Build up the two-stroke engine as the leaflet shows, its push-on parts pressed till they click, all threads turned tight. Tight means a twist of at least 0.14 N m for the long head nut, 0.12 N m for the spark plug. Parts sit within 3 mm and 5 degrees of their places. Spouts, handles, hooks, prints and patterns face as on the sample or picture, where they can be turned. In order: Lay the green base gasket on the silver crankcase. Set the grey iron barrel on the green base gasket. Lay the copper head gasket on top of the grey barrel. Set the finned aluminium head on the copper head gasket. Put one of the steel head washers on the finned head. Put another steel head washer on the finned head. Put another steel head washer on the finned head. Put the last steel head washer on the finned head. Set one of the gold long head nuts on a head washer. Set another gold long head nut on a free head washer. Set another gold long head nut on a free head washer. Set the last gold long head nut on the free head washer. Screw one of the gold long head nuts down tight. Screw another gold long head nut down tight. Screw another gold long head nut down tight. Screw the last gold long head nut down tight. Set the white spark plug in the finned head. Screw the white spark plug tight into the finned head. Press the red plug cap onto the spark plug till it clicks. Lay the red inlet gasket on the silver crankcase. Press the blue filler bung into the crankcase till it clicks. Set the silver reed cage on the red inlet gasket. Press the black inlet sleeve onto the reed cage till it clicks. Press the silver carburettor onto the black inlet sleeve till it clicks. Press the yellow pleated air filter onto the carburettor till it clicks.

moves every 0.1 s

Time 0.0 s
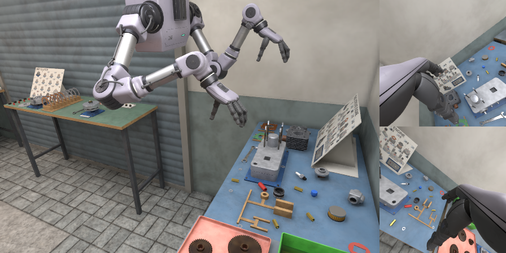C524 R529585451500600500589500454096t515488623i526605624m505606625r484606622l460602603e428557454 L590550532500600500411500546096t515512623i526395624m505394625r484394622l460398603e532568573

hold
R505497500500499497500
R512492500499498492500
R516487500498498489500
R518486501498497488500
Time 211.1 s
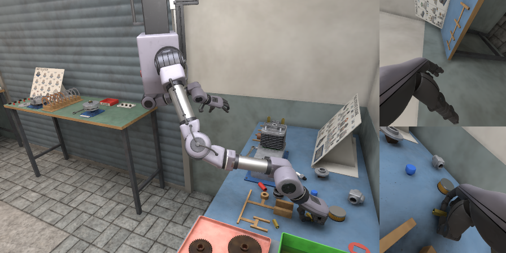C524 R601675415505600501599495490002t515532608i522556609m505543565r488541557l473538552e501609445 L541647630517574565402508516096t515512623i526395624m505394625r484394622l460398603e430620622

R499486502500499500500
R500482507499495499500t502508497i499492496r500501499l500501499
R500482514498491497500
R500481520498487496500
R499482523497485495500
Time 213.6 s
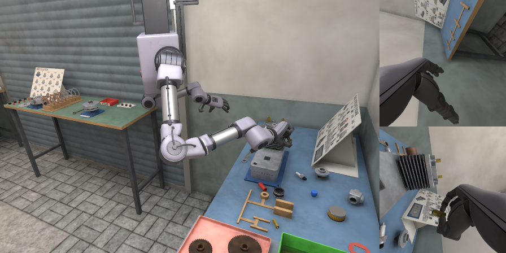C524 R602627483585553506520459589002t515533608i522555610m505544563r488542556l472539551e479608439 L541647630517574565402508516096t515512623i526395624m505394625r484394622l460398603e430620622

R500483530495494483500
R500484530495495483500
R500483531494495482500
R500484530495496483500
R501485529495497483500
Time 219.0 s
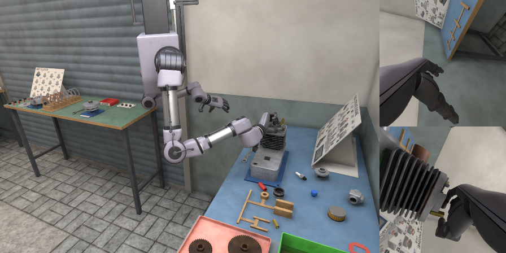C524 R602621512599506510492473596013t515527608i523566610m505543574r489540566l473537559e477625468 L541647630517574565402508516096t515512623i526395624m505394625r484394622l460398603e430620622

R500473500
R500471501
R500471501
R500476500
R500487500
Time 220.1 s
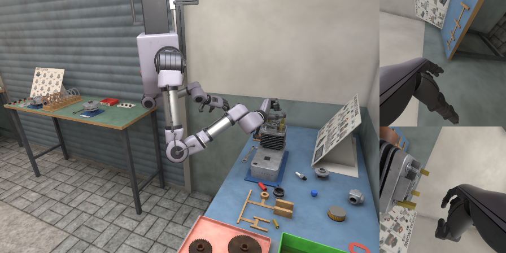C524 R602605512599506509493473596015t515526608i523567610m505543574r489540566l473537559e479626470 L541647630518574565402508517096t515512623i526395624m505394625r484394622l460398603e430620623

R499500500 B493524468
B489537452
B487544445
B488542448
B491532459
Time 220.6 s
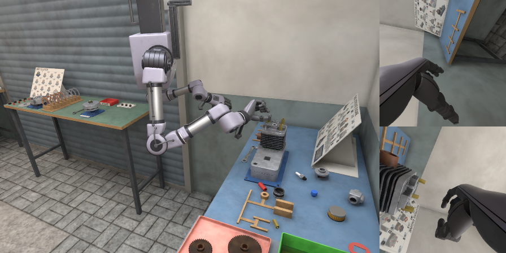C524 R585605508599506492510473596015t515526608i523567610m505543574r489540566l473537559e459625486 L546647636529574561406508534096t515512623i526395624m505394625r484394622l460398603e435620645

B495519476
hold
hold
hold
hold
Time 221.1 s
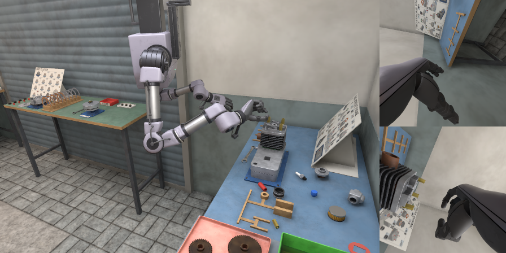C524 R583605507599506489512473596015t515526608i523567610m505543574r489540566l473537559e454626491 L548647635530574560407508536096t515512623i526395624m505394625r484394622l460398603e437620651

hold
hold
hold
R498505491503503503500
R497511481507506506500
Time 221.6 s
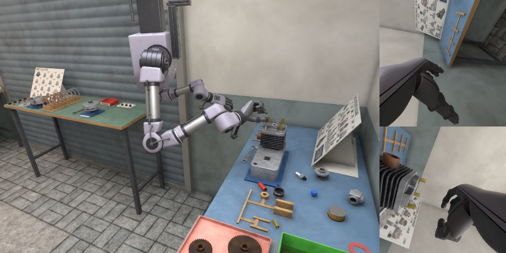C524 R583607504599510486516471594015t515526608i523567610m505543574r489540566l473537559e453625490 L548647636530574560407508536096t515512623i526395624m505394625r484394622l460398603e437620651

R495516474509508508500
R495517471510510509500
R495518470511511510500
R495520469512511511500
R495519468512511510500
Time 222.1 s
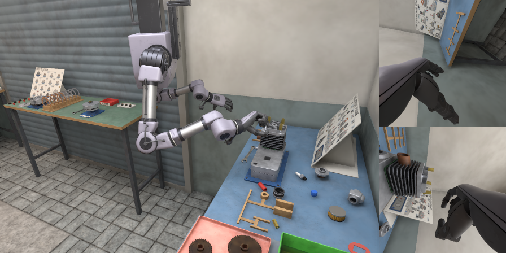C524 R580617488591532473539457582015t515526608i523567610m505543574r489540566l473537559e448623485 L548647635530574560407508536096t515512623i526395624m505394625r484394622l460398603e437620651

R495519467512511510500
R495519468511511510500
R496520467511511511500
R496520467512511511500
R496519466512512511500
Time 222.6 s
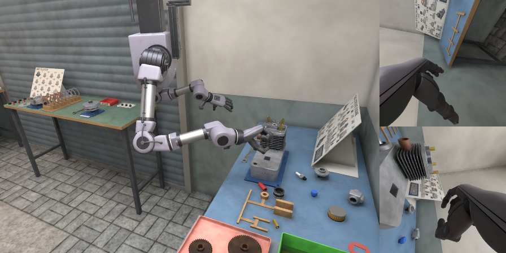C524 R577629469576556467562451561015t515526608i523567610m505543574r489540566l473537559e446620479 L548647635530574560407508536096t515512623i526395624m505394625r484394622l460398603e437620651

R496519467511511510500
R496520467511511510500
R496520466512511511500
R496519467511511511500
R496519467511511511500
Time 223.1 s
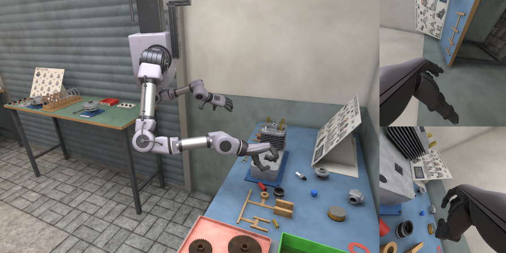C524 R574640451556576468582456537015t515526608i523567610m505543574r489540566l473537559e448615470 L548647635530574560407508536096t515512623i526395624m505394625r484394622l460398603e437620651

R496519467511511510500
R496520465512511510500
R496519466512511510500
R496520466511511511500
R496520466511511511500
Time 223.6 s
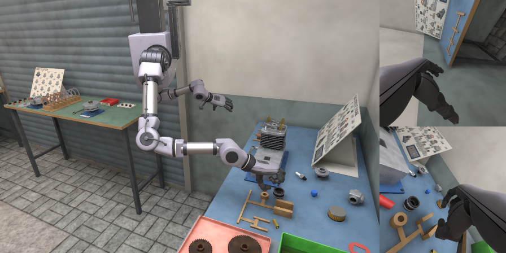C524 R571652433533591477594468510015t515526608i523567610m505543574r489540566l473537559e454610463 L548647635530574560407508536096t515512623i526395624m505394625r484394622l460398603e437620651

R496519466511510511500
R496520466511510511500
R497519467511510510500
R497518469510510509500
R497515473508508508500
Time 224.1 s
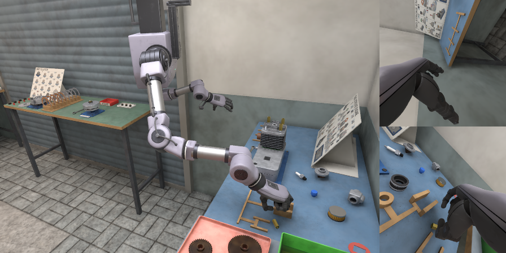C524 R569663415513599493598486487015t515526608i523567610m505543574r489540566l473537559e467606459 L548647635530574560407508536096t515512623i526395624m505394625r484394622l460398603e437620651

R497514477507507507500
R498515483506506506500
R499515489504504504500
R499510495
hold
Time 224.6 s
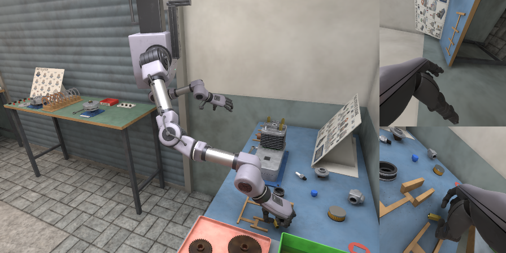C524 R568669409505600501598495479015t515526608i523567610m505543574r489540566l473537559e478605460 L548647635530574560407508536096t515512623i526395624m505394625r484394622l460398603e437620651

hold
hold
hold
R500508500
R499515500500501500500
R499515501
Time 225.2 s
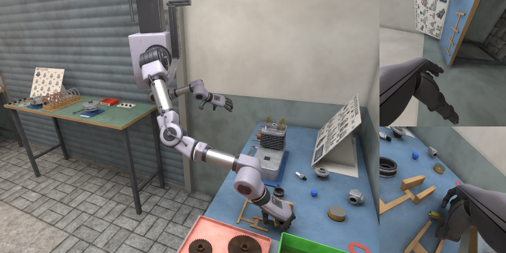C524 R567672409505600500598495479015t515526608i523567610m505543574r489540566l473537559e479605461 L548647635530574560407508536096t515512623i526395624m505394625r484394622l460398603e437620651

R500513501
R500507500
hold
hold
hold
Rt500503501i500496500
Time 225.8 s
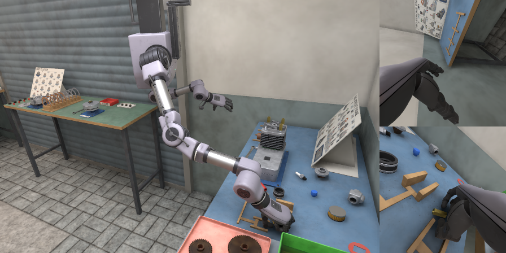C524 R567675409505600500597495478014t515526608i523567610m505543574r489540566l473537559e481606462 L548647635530574560407508536096t515512623i526395624m505394625r484394622l460398603e437620651

Rt500505501i500495500
Ri500495500
Ri500495500
Ri500495500
R500501501t500502500i500495500
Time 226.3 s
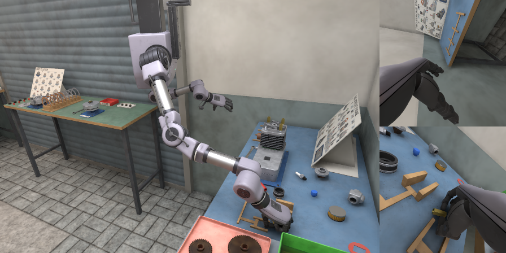C524 R567675409505600500598495478006t516531608i522559610m505543574r489540566l473537559e481606462 L548647635530574560407508536096t515512623i526395624m505394625r484394622l460398603e437620651

Rt500502500i500495500
Rt500499500i500499499
Rt501502499i500497498m500500499r500500499l500500499
Rt501506497i500495496m500500497r500500497l500500498
Rt501508497i499493496l500500497
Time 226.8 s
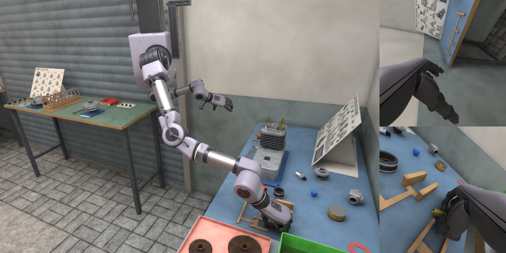C524 R567675409505600500598495478004t516531608i522557609m505543573r489540565l473537558e481606462 L548647635530574560407508536096t515512623i526395624m505394625r484394622l460398603e437620651

R500500500m500500497r500500497
Rt501508498i499492497m500500497r500500497l500500498
R500501500m500500497l500500498
Rm500500497r500500497l500500498
Rm500500497r500501497l500500498
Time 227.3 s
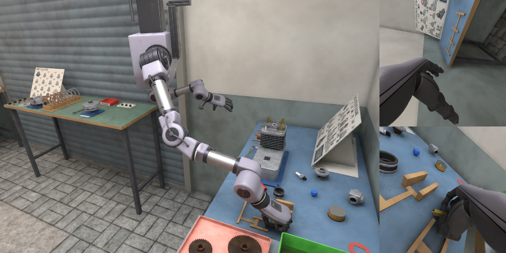C524 R568675409505600500597495478002t515532608i522555609m505544568r489540560l473537555e481606462 L548647635530574560407508536096t515512623i526395624m505394625r484394622l460398603e437620651

hold
Rt502508497m500500497r500501498l500501498
hold
hold
R500493500m500501498r500501499l500501499
R500485500
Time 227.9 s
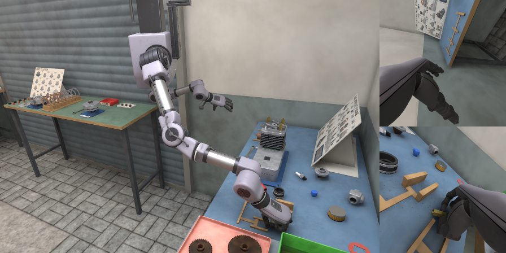C524 R568674409505600500598495478002t515533608i522555609m505544564r488542557l473539552e480606462 L548647635530574560407508536096t515512623i526395624m505394625r484394622l460398603e437620651

R500477503499499499500
R501472508498497497500
R502471518495494495500r500501499l500501499
R503474527493492492500
R504478533491490489500
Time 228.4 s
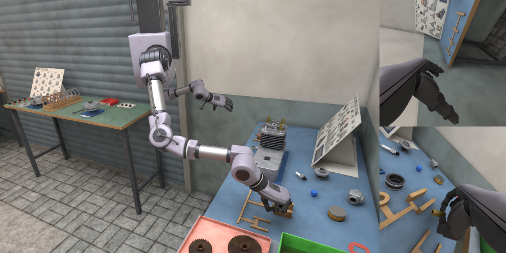C524 R569661414511599494598488485002t515533608i522555610m505545563r488543556l472540551e467605458 L548647635530574560407508536096t515512623i526395624m505394625r484394622l460398603e437620651

R504482534491489489500
R505483535491489489500
R505483535490489488500
R505484535491489488500
R504484535491489489500
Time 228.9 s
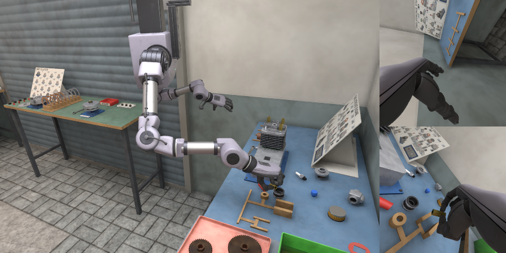C524 R572650435536591481593465511002t515533608i522555610m505545563r488543555l472540551e454608461 L548647635530574560407508536096t515512623i526395624m505394625r484394622l460398603e437620651

R505484534490489489500
R505485534490490489500
R505484534491490488500
R504484533491489489500
R504484533490489489500
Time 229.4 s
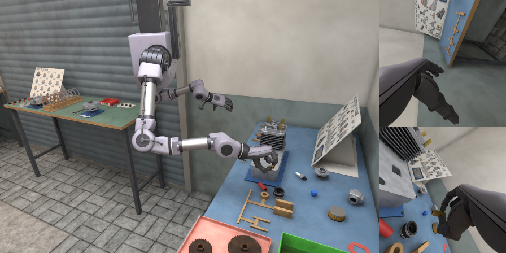C524 R575640453559577474579451536002t515533608i522555610m505545563r488543555l472540551e448613468 L548647635530574560407508536096t515512623i526395624m505394625r484394622l460398603e437620651

R505485534490489489500
R505485535491489488500
R505484533491489489500
R505484532490489489500
R505484532490489489500
